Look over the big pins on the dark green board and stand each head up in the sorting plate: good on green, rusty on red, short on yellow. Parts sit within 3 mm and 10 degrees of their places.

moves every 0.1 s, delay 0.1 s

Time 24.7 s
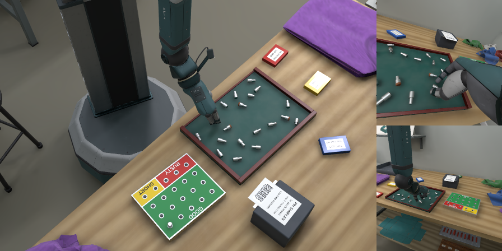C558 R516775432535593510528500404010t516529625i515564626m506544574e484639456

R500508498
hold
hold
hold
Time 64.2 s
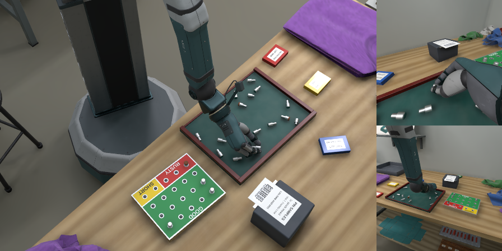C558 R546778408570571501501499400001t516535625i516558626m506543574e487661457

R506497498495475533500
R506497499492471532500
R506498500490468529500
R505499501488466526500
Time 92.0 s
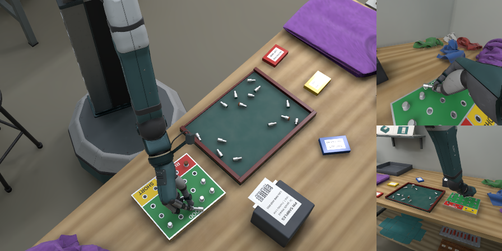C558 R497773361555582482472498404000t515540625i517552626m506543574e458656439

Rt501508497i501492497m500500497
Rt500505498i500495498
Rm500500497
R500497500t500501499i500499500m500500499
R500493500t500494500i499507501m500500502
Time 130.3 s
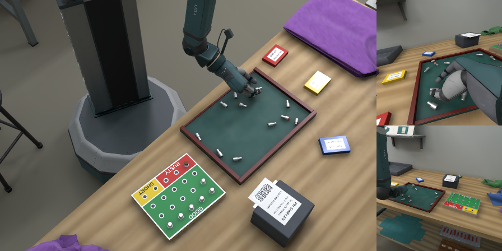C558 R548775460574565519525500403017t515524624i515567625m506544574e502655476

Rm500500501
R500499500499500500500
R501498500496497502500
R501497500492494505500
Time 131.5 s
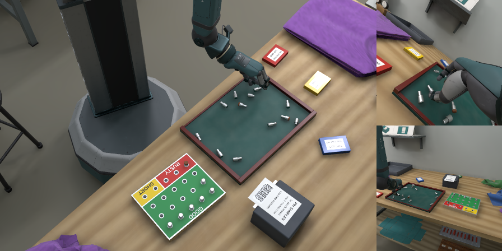C558 R550773461532594490580468450022t515521624i515573625m506544574e503646479

R502501506468471518500
R502502506468470518500
R501503506468470517500
R501504506469471516500
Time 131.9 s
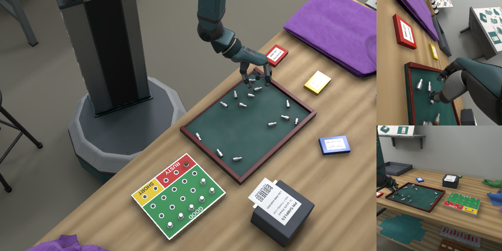C558 R550773462520590462597476494022t515521624i515573625m506544574e505643483

R500504504476477512500
R500505502484485508500
R500507501492493504500
R500509501
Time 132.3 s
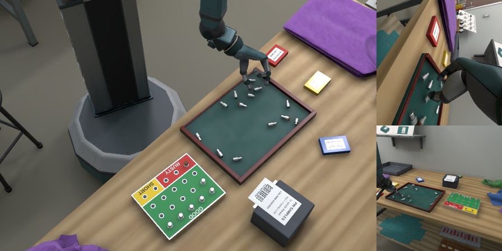C558 R550775463521575438595499531022t515521624i515573625m506544574e506645486

R499509501
R500508500
hold
hold
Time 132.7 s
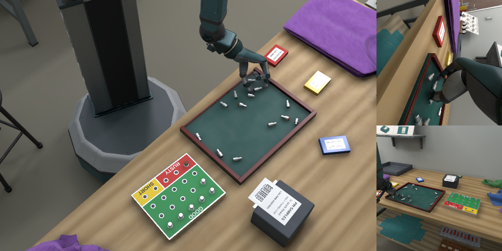C558 R551778463521575437595500532022t515521624i515573625m506544574e507648486

hold
Rt500505500i500496500
hold
Rt500505500i500495500
Rt501504500i500495500
Rt501504500i500495500
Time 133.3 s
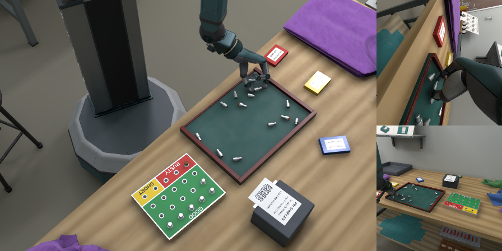C558 R550778463521575437595500532016t515525624i515569625m506544574e507648486

Rt500504500i500495500
Rt500501500i500498500
Rm500500499
R500500500504503501500m500500498
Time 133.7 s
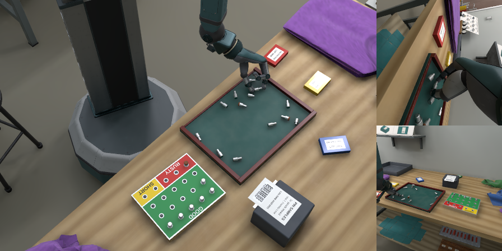C558 R550778463521575437595500532013t515527625i515566626m506544574e507648486

R501499499511508503500
R503498497519515504500
R504498496526522505500
R503498495529528503500
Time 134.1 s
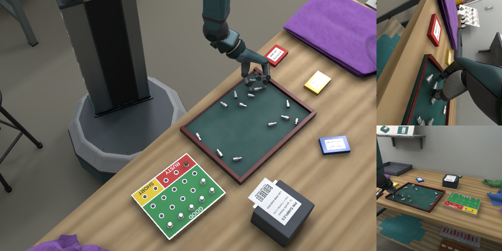C558 R551778463513584447598499522014t514526624i515566626m506544573e506645485

R502498494529532500500
R501499494527533497500
R500500494525534494500
R499500495523534492500
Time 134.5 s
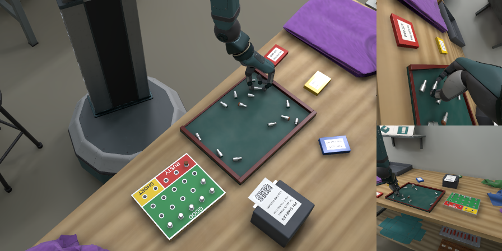C558 R551778462497598482598499479014t514526625i515566626m506544573e504640483

R498501495522535489500
R497501496520534485500
R495501497519534482500
R494502497518532479500
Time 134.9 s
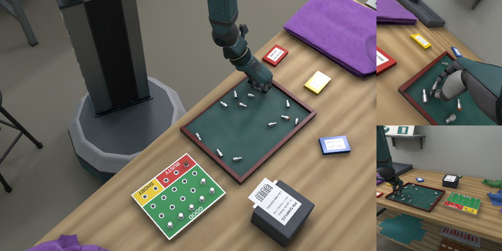C558 R551778462511599513576499436014t514526624i515566626m506544573e503641480

R494503498517530475500
R494504499514525476500
R495504499510518480500
R497503499506510486500
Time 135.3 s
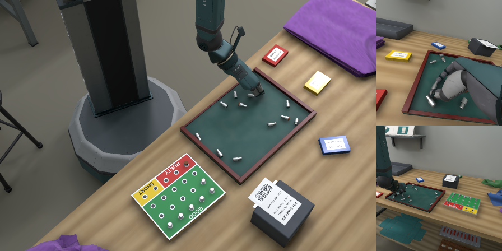C558 R550778462549584523543500410013t515527624i515566626m506544573e503648478

hold
R499501500500501498500
hold
hold
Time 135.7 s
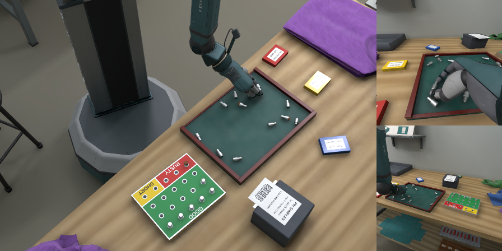C558 R550778462561576523535500406013t515527624i515566626m506544573e503652477

Rt500501500i500500499
R500499499t499500500i500499500
R500493499t500498500i500502500
R500487500500500500500t500495500i500504500
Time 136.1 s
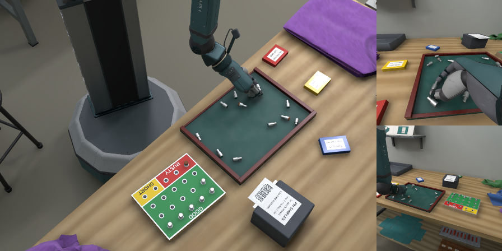C558 R550778461560576522535500406014t515526625i515567626m506544573e503652477

R500489500t500493500i500507500
Rt500496500m500500501
Ri500503500
hold
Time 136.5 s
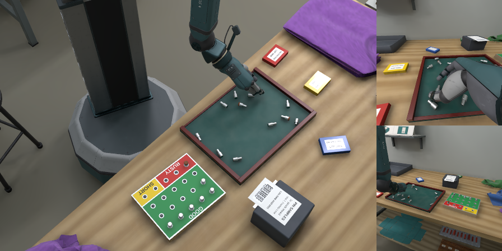C558 R550775461561576522535500406023t515521625i515573626m506544573e502648477

Ri500499500m500500501
hold
Rt500502500i500498500
R500499500497497501500t500506500i500494500
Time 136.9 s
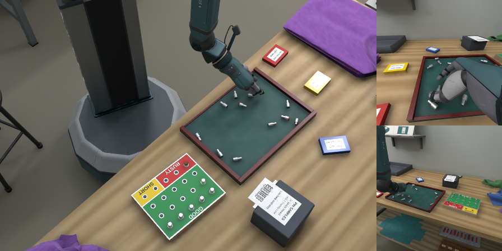C558 R550775461561576522535500406023t515521625i515573626m506543574e502649477

R500497501493494503500
R501496502485486507500t500505500i500494500
R502495503476478512500t500501500i500498500
R503496504469472515500t500501499i500497499m500500499
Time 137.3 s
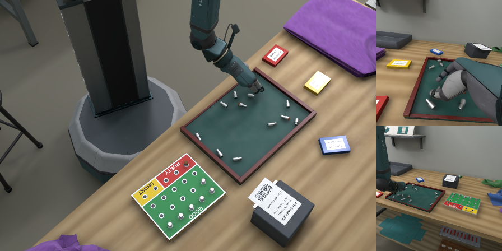C558 R550774462552584518547489413014t515527625i516567626m506543574e503647478

R503496505465469517500t500500499m500500501
R502498507464467517500t500501500i500498500m500500499
R502499508463467517500
R501501508463467516500
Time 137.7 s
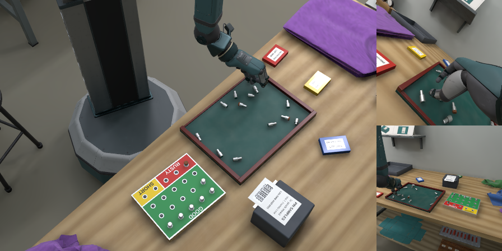C558 R550773463528595490583471452012t515527624i516565625m506543574e504644480

R500502508462467516500t500501500i500499500m500500499
R499503507462467516500t500502500i499500500m500500501
R499504507462468515500
R498505506467473513500
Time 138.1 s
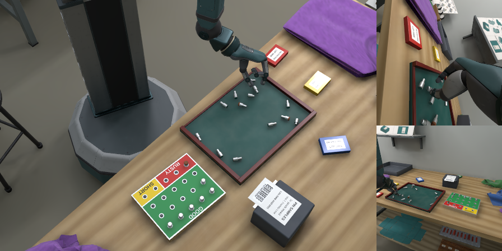C558 R549774464521585451598481510010t515529624i515564626m506543573e506644484

R498506504475480509500
R499507502485488505500
R499508501
R500508500
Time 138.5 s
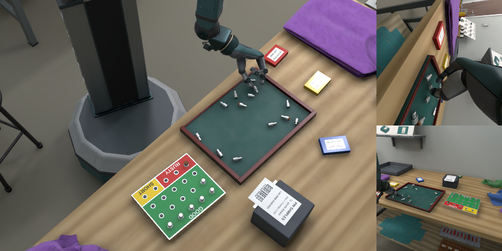C558 R549776464527569433593500537010t515529624i515564626m507543574e507648487

R500508500500500500500
R500505500
hold
hold
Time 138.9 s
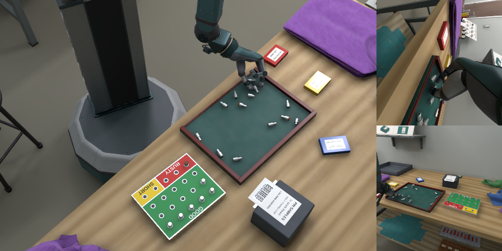C558 R549778465527569433593500537010t515529624i515564626m507543574e507651487

R500501500499500499500i500498500
R499503500494497495500t500504500i501494500
R498505501489495492500
R498504501490496493500t500504500i501494500
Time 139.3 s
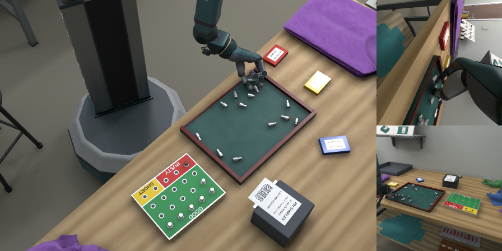C558 R549779464531564430592498540006t515531624i516561626m507543574e507653487

R499503501t501505500i501494500
Ri501493500
Rt501500500i501493499
Rt501504499i501494498
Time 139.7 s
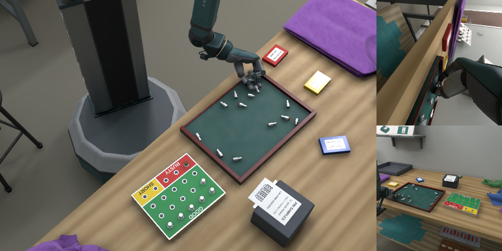C558 R549779465536558427591496542002t514534625i516557627m506543574e507658488

Rt502508497i502490496m500500497
Rt502512496i502488495
Rm500500497
Ri502487495m500500497
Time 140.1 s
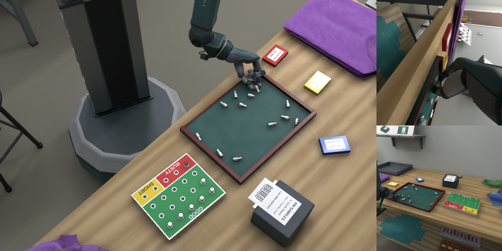C558 R549779465536558427591496542000t514535624i516557626m507544571e507658488

Rm500500497
Rm500500497
hold
Rm500500497
R499501500
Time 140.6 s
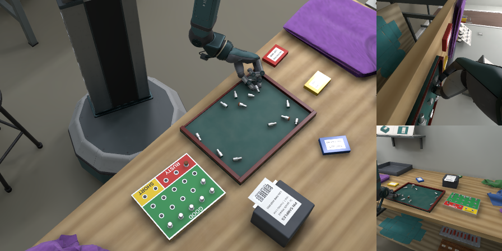C558 R549779465536558427591496542000t514535624i516557626m507544568e507658488

R499498500
R499493500m500500497
R500486499502501500500t501509498i502489497
R501482499505503499500t501506499i501493498m500501498
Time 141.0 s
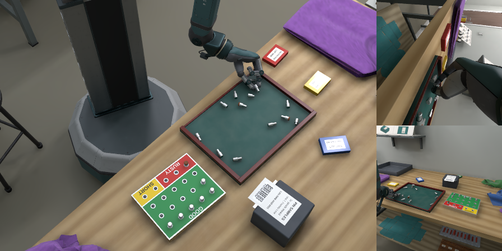C558 R549777465536558427591496542001t515534624i516556626m507544564e507657488

R502479498514508496500t501505499i501494498m500501501
R503478497524514494500m500500502
R504479496530519492500t501507498m500500503
R503482495532521491500
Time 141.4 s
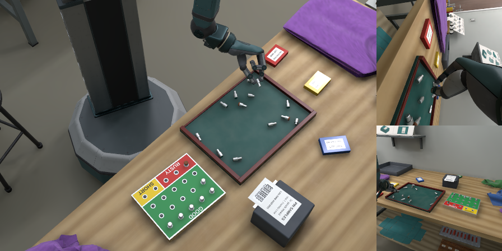C558 R550769464530573438595482526002t515533625i516556626m507544565e507647487

R503485493533522491500
R503487492533523491500
R502489491532524490500
R501490491531524490500
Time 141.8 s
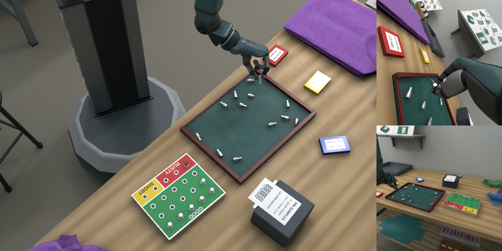C558 R551764463526591468593467483002t515534624i516556626m507545566e504637484

R500492490530525490500i501493498
R498494488530526489500i501494498
R495496479529527489500i501493498
R492498467527529489500
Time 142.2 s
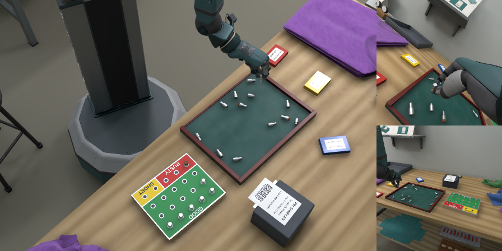C558 R551761460534594498574472439002t515534624i516556626m507545566e502633481

R487500454523529490500i501494498
R482501443520529491500t500507498i501493498
R476502436516528492500t500508498i501492498
R471502433512525493500t500509497i501491497m500500499
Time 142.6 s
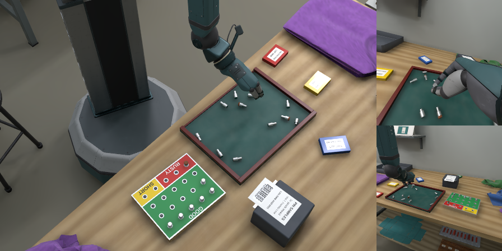C558 R546761441549587510539489409002t515534624i516556626m507545566e496633471

R467503434508522495500t501510497i502490496m500500498
R464503435505520496500t501511497i502489496m500500497
R461503436502517498500t502512496i502489496
R458503438500515499500
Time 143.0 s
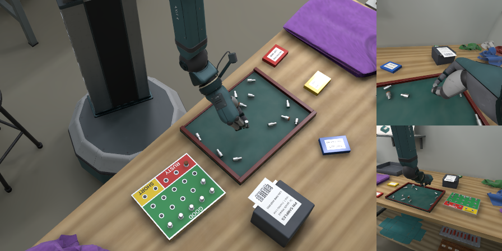C558 R534762415558582504509498400001t514534624i516556626m507545564e486636458

R455504441500514500500
R453505443500513500500
R450505445499513501500
R449506449499512501500
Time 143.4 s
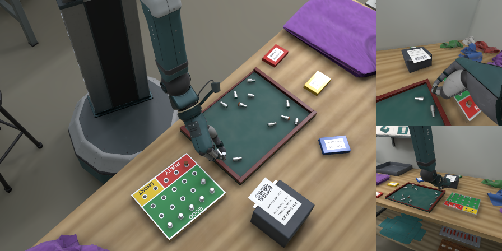C558 R517764391558581493490498401001t514534624i516556626m507545563e474639448

R451511456499511501500
R458514464499509500500
R474514479500506500500
R489510491
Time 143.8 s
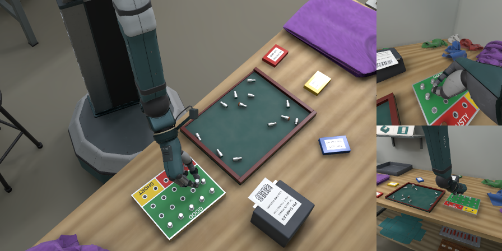C558 R499768375556581484476498403001t514534624i516556626m507545563e462645441

R497505499
R498502501t501508498i501492498
Rt501505499i501494499
Rm500500502
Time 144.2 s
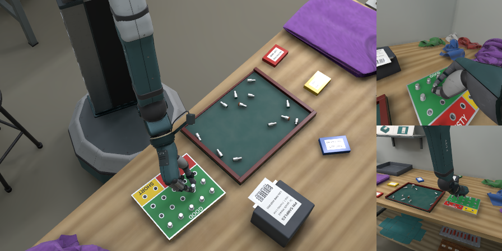C558 R498770374556581484475498403001t514534624i516556626m507545563e461648440

R500501500t501506499i501494498
R500504500m500500503
R500506499
R500505499
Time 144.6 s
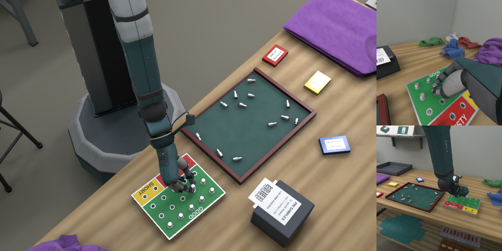C558 R498772374556581484475498403002t514534625i516556626m507545566e461649440

hold
hold
hold
R500502500
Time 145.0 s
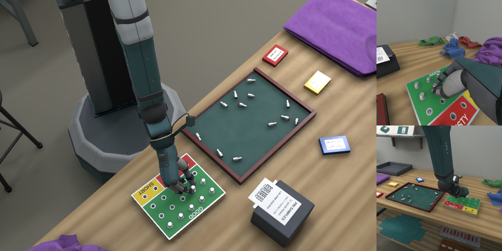C558 R498772374556581484475498403002t514534625i516556626m507545567e461650440

R500504500
R500505500
R500504500
hold
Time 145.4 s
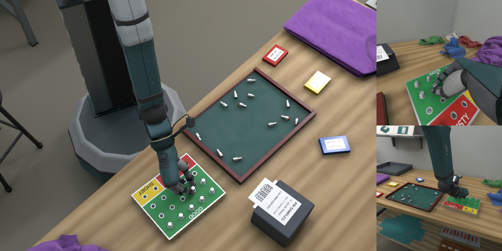C558 R498774374556581484475498403002t514534625i516556626m507545567e461651440

hold
hold
R499501500t500503499i500497499
Rt500501500i500499500
R500501500t500498500i500502500
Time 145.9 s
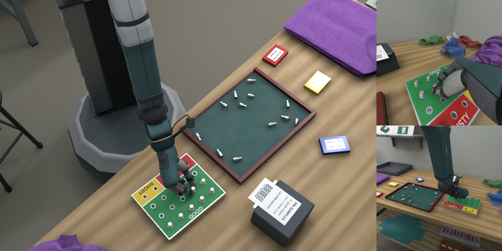C558 R498774374556581484475498403002t515534625i516556626m507545567e461652440

Rt500495500i500504500
Rt499493500i499508499m500500502
Rt499493500
Rt499495500i499503500m500500502
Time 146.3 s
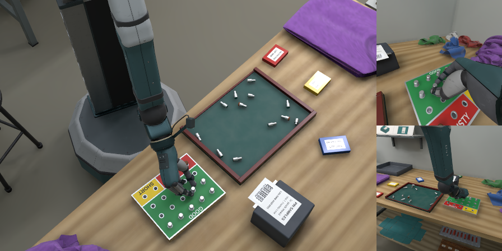C558 R498774374556581484475498403007t515531625i516561626m507545567e461652440

R500499500t500491500i500505500m500500502
R500492500t500489500i500505500
R503484503500498501500t500491499m499500502
R517480515499491506500t500501500m499500502
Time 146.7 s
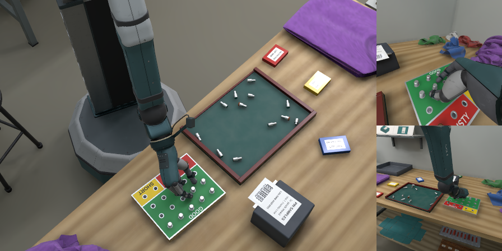C558 R498773374556581484475498403019t515522624i515567626m507545570e461651440

R533482531498482511500m500500502
R545487544496476515500m500500502
R549492551495472517500t500503500
R548495556494470518500m500500502
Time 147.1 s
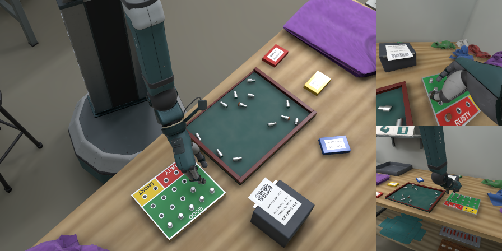C558 R508767384547588492496493400020t515522624i515570626m506544572e468641444

R547497559494469518500
R544499563493468517500m500499501
R541501565492467517500
R538502567492466516500
